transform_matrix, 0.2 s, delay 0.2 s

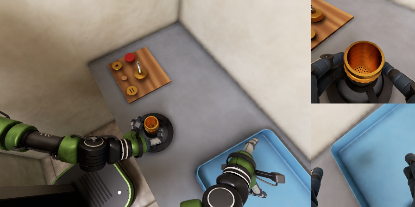R 655 -432 972, 57 -36 -74, -69 -69 -21, 126, tips 0 -75 146, 12 74 147, -12 74 147. L 514 -112 909, 73 26 -63, 34 -94 0, 54, tips 0 36 146, 12 -35 146, -12 -35 147. Base. Camera 428 -285 1522, 24 34 -91, 75 -66 -5
right matrix: 0.436 -0.694 0.574 0.655 -0.629 -0.690 -0.357 -0.432 0.644 -0.206 -0.737 0.972; gripper: 0.126; thumb: 0.000 -0.075 0.146; index: 0.012 0.074 0.147; middle: -0.012 0.074 0.147
left matrix: 0.591 0.336 0.733 0.514 0.212 -0.942 0.261 -0.112 0.778 0.001 -0.628 0.909; gripper: 0.054; thumb: 0.000 0.036 0.146; index: 0.012 -0.035 0.146; middle: -0.012 -0.035 0.147
base: 0.000 0.000 0.000

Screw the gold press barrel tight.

right matrix: 0.436 -0.694 0.574 0.655 -0.629 -0.690 -0.357 -0.432 0.644 -0.205 -0.737 0.972
left matrix: 0.624 0.130 0.770 0.514 0.081 -0.991 0.103 -0.111 0.777 -0.002 -0.630 0.906; gripper: 0.034; thumb: 0.000 0.011 0.139; index: 0.012 -0.015 0.143; middle: -0.012 -0.016 0.143
